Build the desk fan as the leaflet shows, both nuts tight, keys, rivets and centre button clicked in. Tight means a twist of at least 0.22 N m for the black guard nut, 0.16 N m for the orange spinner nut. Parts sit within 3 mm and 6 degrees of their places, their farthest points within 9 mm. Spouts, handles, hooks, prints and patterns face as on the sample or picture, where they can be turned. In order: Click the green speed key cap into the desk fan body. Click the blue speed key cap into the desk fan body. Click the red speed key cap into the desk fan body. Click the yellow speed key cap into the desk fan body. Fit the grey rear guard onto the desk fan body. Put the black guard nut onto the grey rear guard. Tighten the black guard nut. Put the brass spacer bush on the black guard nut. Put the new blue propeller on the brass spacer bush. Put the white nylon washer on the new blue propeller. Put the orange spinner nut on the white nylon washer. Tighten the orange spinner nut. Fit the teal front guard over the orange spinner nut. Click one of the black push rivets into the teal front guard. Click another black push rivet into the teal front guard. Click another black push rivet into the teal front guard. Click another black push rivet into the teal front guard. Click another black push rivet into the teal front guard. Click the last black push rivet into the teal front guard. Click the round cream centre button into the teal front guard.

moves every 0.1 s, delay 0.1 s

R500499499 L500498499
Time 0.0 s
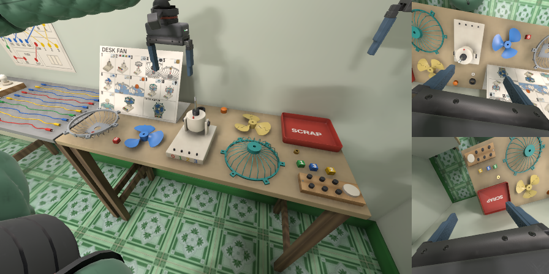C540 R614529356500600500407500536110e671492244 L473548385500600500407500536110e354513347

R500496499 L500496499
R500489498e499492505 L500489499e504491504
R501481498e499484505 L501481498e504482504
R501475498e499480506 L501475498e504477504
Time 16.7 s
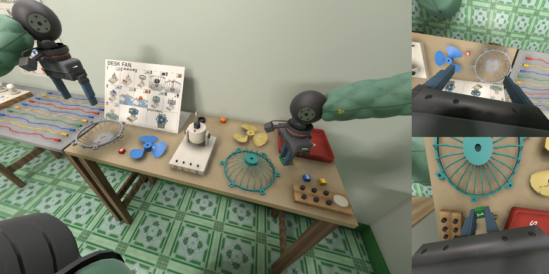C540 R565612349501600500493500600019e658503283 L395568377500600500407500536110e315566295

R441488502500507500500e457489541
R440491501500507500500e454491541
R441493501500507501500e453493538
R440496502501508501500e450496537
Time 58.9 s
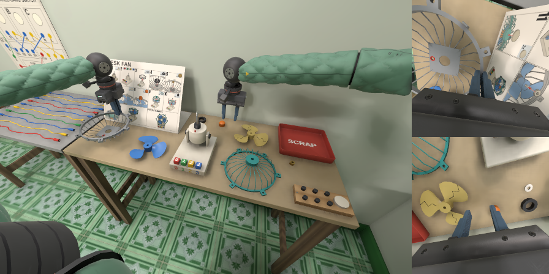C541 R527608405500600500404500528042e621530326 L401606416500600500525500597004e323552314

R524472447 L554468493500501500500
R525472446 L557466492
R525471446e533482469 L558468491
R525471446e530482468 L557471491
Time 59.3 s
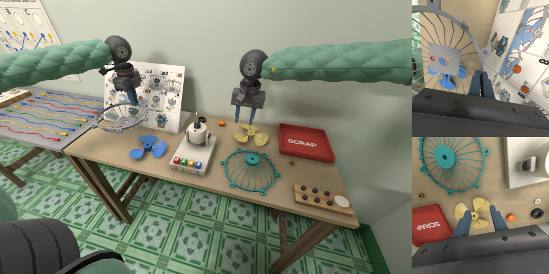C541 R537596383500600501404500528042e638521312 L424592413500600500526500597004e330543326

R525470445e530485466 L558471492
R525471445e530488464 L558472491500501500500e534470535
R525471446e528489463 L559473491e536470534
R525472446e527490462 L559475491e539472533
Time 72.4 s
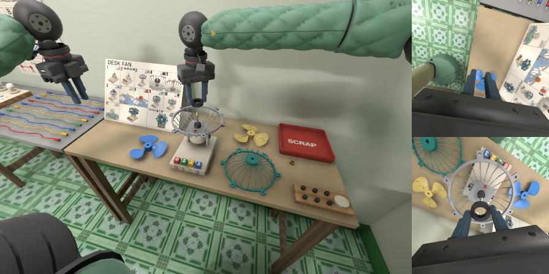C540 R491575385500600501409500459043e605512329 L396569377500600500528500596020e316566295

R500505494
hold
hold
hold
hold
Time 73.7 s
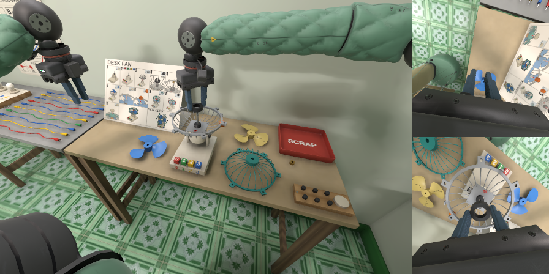C540 R491578382500600500412500452043e606514329 L396569377500600500528500596020e316566295

hold
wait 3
R500505499
R501513499
R501518499
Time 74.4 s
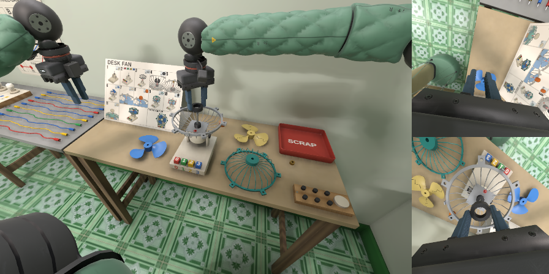C540 R491579382500600500412500453043e607515329 L396569377500600500528500596020e316566295

R501520499
R500520498
R500518498
R501513499e494509505
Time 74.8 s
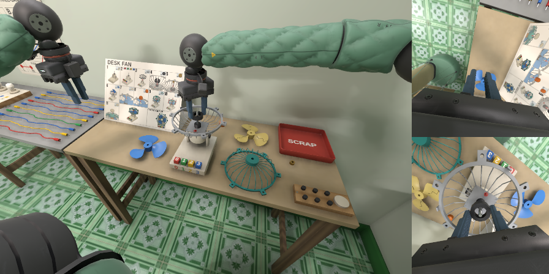C541 R491588382500600500412500453043e607520331 L396569377500600500528500596020e316566295

R501509498e494506504
R501506498
R501504499
R501503499
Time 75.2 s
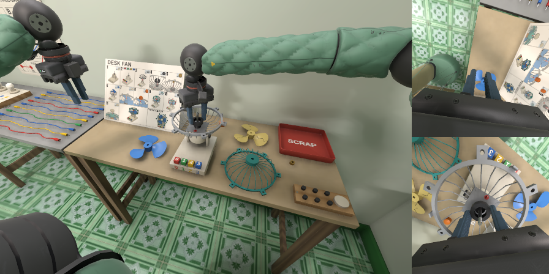C540 R491593382500600500412500453043e607521331 L396569377500600500528500596020e316566295

R500502499
hold
hold
hold
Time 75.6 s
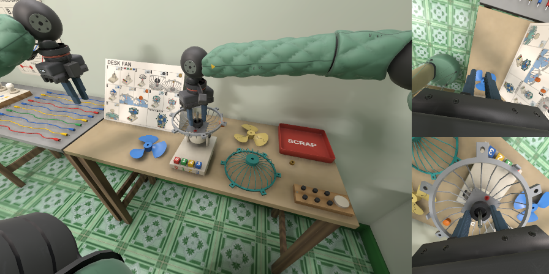C541 R491595382500600500412500453043e607522332 L396569377500600500528500596020e316566295

R501500498
R501502498
R501503499
R500501499500502500500
R500500499500515500500
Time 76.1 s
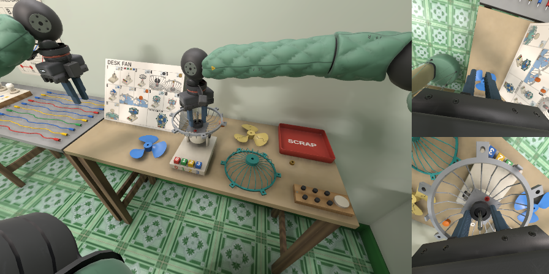C540 R491596382500600500412500453043e607523332 L396569377500600500528500596020e316566295

R500499499500530500500
R500499498500541500500e492492501
R500499498500548500500
R500499498500550500500e491489500
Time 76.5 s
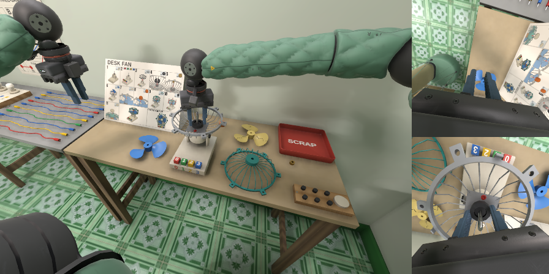C541 R491596382500600500400500491042e606520331 L396569377500600500528500596020e316566295

R500499498500551500500
R500499498500549500500e491489500
R500499498500551500500
R500499498500551500500e489487500
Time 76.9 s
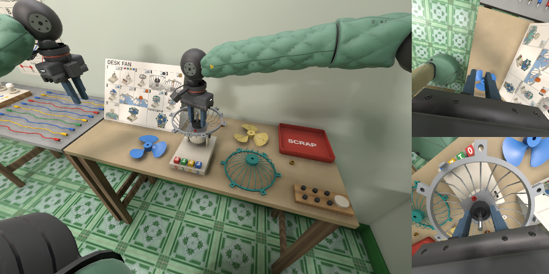C541 R491596382500600500421500562042e604513330 L396569377500600500528500596020e316566295

R500499498500551500500
R500499498500550500500e488486499
R500499498500551500500
R500499498500551500500
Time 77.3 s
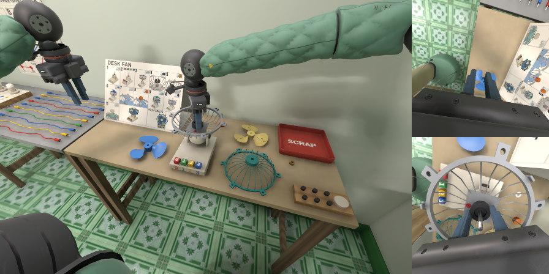C540 R491597382500600500488500599042e600506328 L396569377500600500528500596020e316566294

R500499498501550500500e485485498
R500499498501550500500
R500499498500550500500e482483497
R500499498500550500500
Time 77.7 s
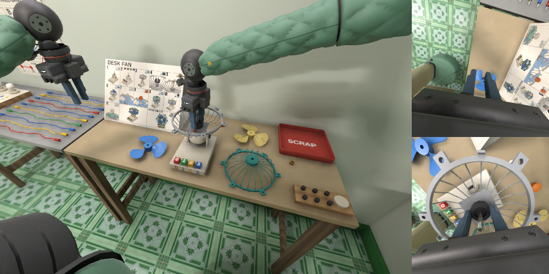C540 R491597382500600500561500579042e596497326 L396569377500600500528500596020e316566295

R500500498501550500500
R500500498500551500500e478481496
R500500498500550500500
R500500498500550500500
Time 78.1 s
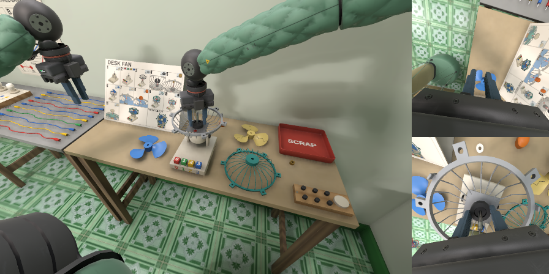C540 R491597382500600500599500514042e590487322 L396569377500600500528500596020e316566295

R500500498500550500500
R500500498500551500500
R500500498500550500500e468481492
R500500498500550500500
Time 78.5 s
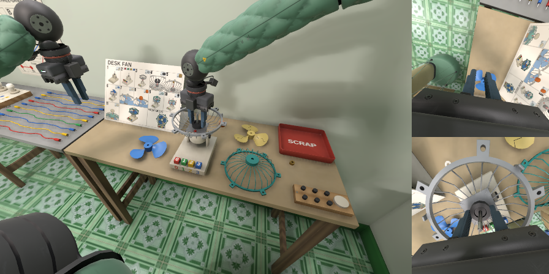C540 R491597382500600500580500440042e580476318 L396569377500600500528500596020e316566295

R500500498500550500500
R500500498500551500500
R500500498500549500500
R500500498500544500500
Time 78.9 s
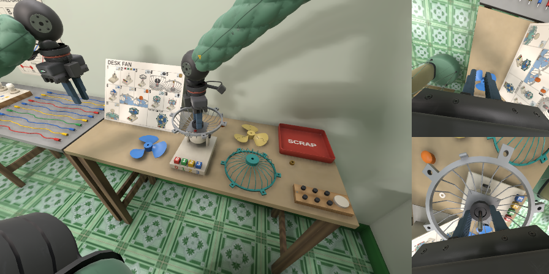C540 R491597382499600500516500401042e567466312 L396569377500600500528500596020e316566295

R500500498500535500511
R500499498500521500500
R501499498500507500500
R502498499500502500500
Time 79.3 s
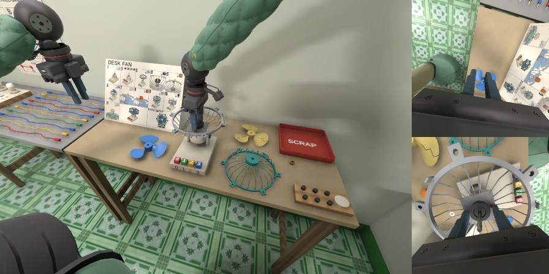C540 R491597382500600500465500406053e556460307 L396569377500600500528500596020e316566295

hold
hold
L500498498
hold
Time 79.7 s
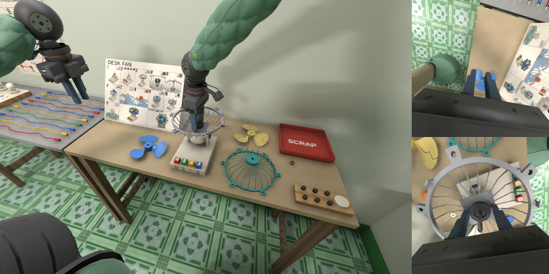C540 R492597382500600500463500407053e556460307 L396569377500600500528500596020e316566295

hold
hold
R500499498500484500500
R500499498500466500500
R501499499500456500500
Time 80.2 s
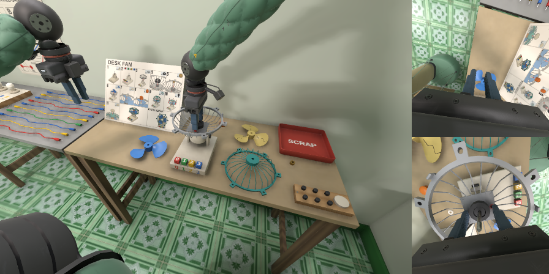C540 R492597382500600500480500402053e558461308 L396569377500600500528500596020e317566295

R502498500500450500500
R501498499500446500500
R500498498500447500500
R500498498500447500500
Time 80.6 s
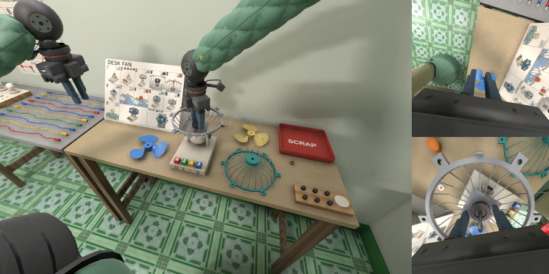C540 R491597382500600500554500416053e572470314 L396569377500600500528500596020e316566295

R500499499500447500500
R500499499500446500500
R501499499500447500500
R501498499500447500500e517530514
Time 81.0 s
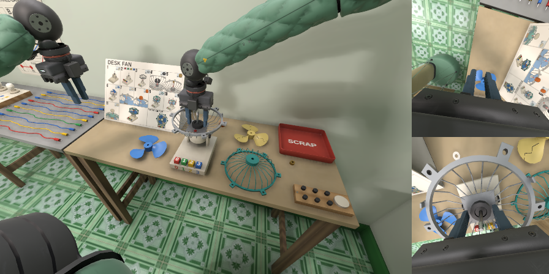C540 R491597382500600500598499482053e585481320 L396569377500600500528500596020e316566295

R501498498500447501500
R500499498500447501500
R500499499500446500500e510529512
R500499499500445500500
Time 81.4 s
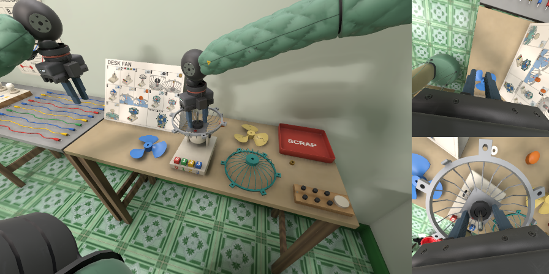C540 R491597382500600500580500560053e594493325 L396569377500600500528500596020e316566295

R501498499500446500500
R501499499500447500500e506525510
R500499498500446500500
R500499498500446500500
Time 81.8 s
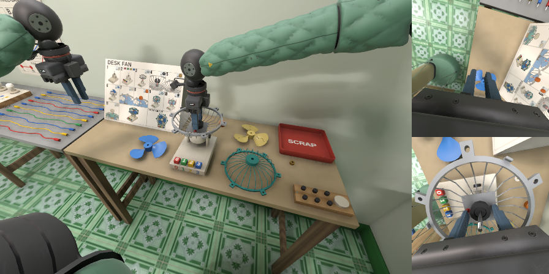C541 R491597382500600500511500599053e599503327 L396569377500600500528500596020e316566295

R501499499500446500500e504523507
R501498499500446500500
R500498499500448500500
R500499499500453500500
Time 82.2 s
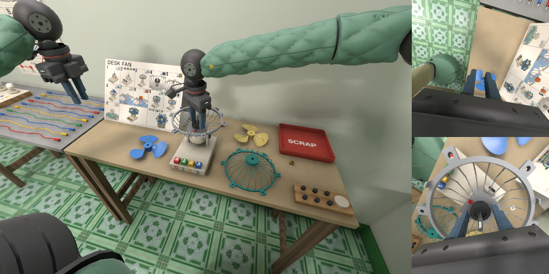C541 R491597382500600500434500576053e603511330 L396569377500600500528500596020e316566295

R500499498500461500460e499515505
R501499498500477500460
R500498499500492500460
R500498499500498500490
